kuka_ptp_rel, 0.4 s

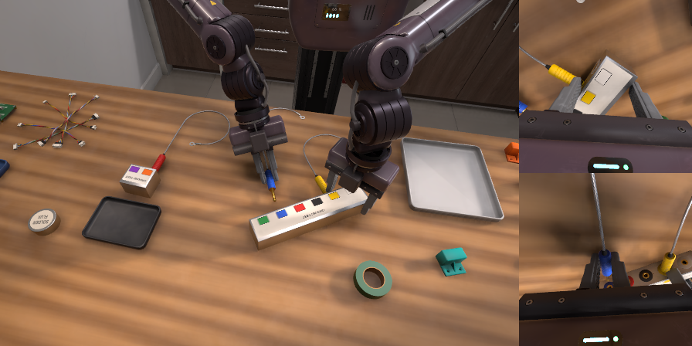R joints -45 125 34 125 -36 -6 143, 493 -189 18, 43 26 -86, -19 96 20, 15. L joints 115 -7 -126 64 -65 39 124, 557 -32 41, 0 1 -100, 62 79 0, 68. Torso joints 577. Camera 898 -203 562, -60 -1 -80, -2 100 0

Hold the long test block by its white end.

R: PTP_REL {A1 0.43, A2 -1.11, A3 -0.85, A4 -2.20, A5 0.64, A6 3.72, A7 -4.17}
R: GRIP(0.2)
L: PTP_REL {A1 -0.07, A2 0.29, A3 0.19, A4 0.11, A5 0.18, A6 -0.15, A7 0.07}
L: GRIP(81.4)
